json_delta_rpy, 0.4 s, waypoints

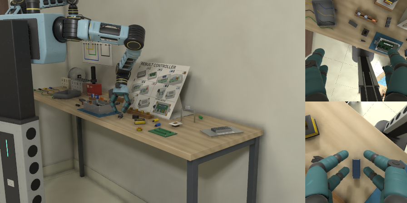R 299 -309 46, -38 -14 -91, -36 93 0, 26, tips 19 -21 131, 19 21 131, -19 22 130, -19 -22 131. L 474 140 416, 0 0 -100, 0 -100 0, 112, tips 19 66 131, 19 -66 131, -19 -66 131, -19 66 131. Base. Camera -1101 -1337 461, 84 50 -21, 51 -86 -1

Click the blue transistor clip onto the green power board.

{"right": {"position": {"x": -0.1, "y": 0.1, "z": -18.4}, "rotation": {"roll": 0.1, "pitch": -0.2, "yaw": 0.0}, "grip": 0.22, "thumb": {"thumb_x": 0.0, "thumb_y": 0.7, "thumb_z": 0.4}, "index": {"index_x": 0.0, "index_y": -0.8, "index_z": 0.2}, "middle": {"middle_x": 0.0, "middle_y": -1.0, "middle_z": 0.2}, "ring": {"ring_x": 0.0, "ring_y": 0.8, "ring_z": 0.2}}, "left": {"position": {"x": -0.1, "y": 0.1, "z": 0.0}}, "base": {"forward": 0.0, "left": -0.1, "turn_left": 0.0}}
